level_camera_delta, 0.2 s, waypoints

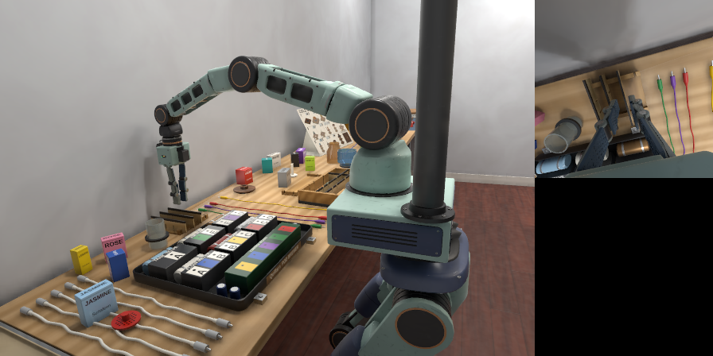R -325 382 1165, -1 100 1, 47 0 88, 24. Base. Camera 1235, -2 28 96, 100 7 0

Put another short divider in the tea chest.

R501510501500499500500 B500500500
